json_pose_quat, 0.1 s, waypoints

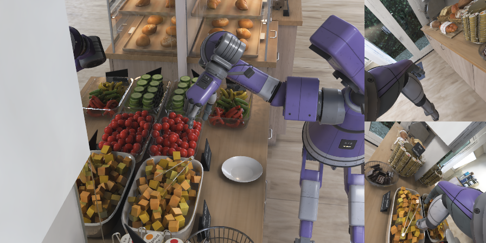R 371 -485 302, -3 -19 -98, 86 -51 7, 32, tips 15 14 124, 15 77 125, 7 44 74, -10 40 66. L 582 -2 287, 0 0 -100, -100 0 0, 96, tips 15 12 123, 21 -106 124, 4 -106 125, -13 -107 122. Camera 1505 -301 1063, -82 -17 -55, -18 98 -3
{"right": {"position": [0.371, -0.485, 0.302], "rotation": [0.075, 0.868, 0.488, -0.058], "gripper": 0.032, "thumb": [0.015, 0.014, 0.124], "index": [0.015, 0.077, 0.125], "middle": [0.007, 0.044, 0.074], "ring": [-0.010, 0.040, 0.066]}, "left": {"position": [0.582, -0.002, 0.287], "rotation": [0.000, 0.707, -0.707, 0.000], "gripper": 0.096, "thumb": [0.015, 0.012, 0.123], "index": [0.021, -0.106, 0.124], "middle": [0.004, -0.106, 0.125], "ring": [-0.013, -0.107, 0.122]}}

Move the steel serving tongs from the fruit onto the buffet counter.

{"right": {"position": [0.379, -0.490, 0.290], "rotation": [0.097, 0.901, 0.416, -0.072], "gripper": 0.022, "thumb": [0.015, 0.024, 0.123], "index": [0.016, 0.067, 0.124], "middle": [0.007, 0.044, 0.073]}}
